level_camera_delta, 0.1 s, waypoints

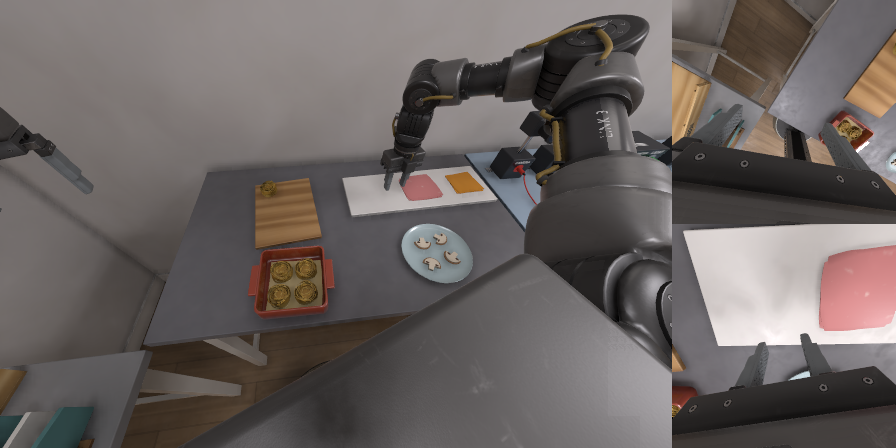R 186 476 538, -2 100 1, 94 2 34, 46. L -470 249 253, 0 100 0, 90 0 44, 110. Base. Head -26 52. Camera 571, 0 78 62, 100 0 0

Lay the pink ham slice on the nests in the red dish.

R527501522500505499500 L500500500 B500500500
